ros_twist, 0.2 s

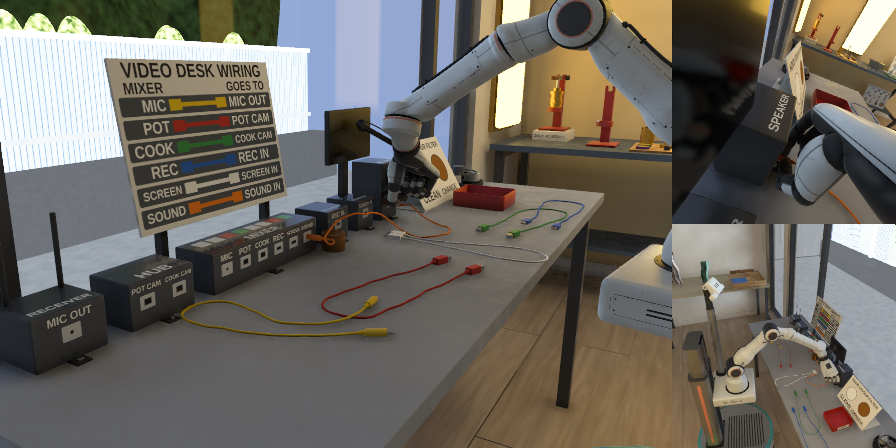R 784 -56 34, 28 0 -96, 10 -99 3, 0, tips 20 54 155, 27 77 158, 10 65 88, -14 62 79, -32 60 72. Base. Camera -112 1173 372, 65 -72 -25, -74 -67 0

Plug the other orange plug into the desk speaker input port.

twist: {linear: {x: 0.001, y: 0.000, z: -0.002}, angular: {x: 0.00, y: 0.00, z: 0.00}}
gripper: {position: 0.000}
thumb: {thumb_x: -0.014, thumb_y: -0.044, thumb_z: 0.023}
index: {index_x: -0.008, index_y: 0.047, index_z: 0.030}
middle: {middle_x: 0.000, middle_y: 0.000, middle_z: 0.000}
ring: {ring_x: 0.000, ring_y: 0.000, ring_z: 0.000}
little: {little_x: 0.000, little_y: 0.000, little_z: 0.000}
cmd_vel: {linear: {x: 0.000, y: 0.000}, angular: {z: 0.00}}
